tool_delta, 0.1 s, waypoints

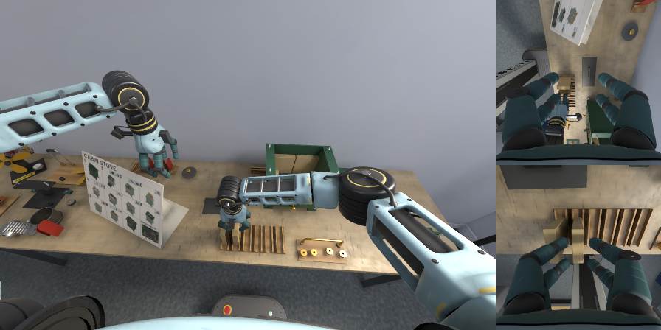R -45 633 250, 0 100 0, 100 0 -4, 27, tips 19 -21 131, 19 22 131, -19 22 131, -19 -22 131. L -243 400 338, 0 100 0, 6 0 100, 55, tips 18 36 131, 19 -35 131, -19 -36 131, -19 36 131. Base. Camera 786, 0 77 64, 100 0 0

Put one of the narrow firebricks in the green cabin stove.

R500500528500500500499i500500500m500500500r500500500 L500500500500500501501t500500500i500500500m500500500r500500500 B499501500
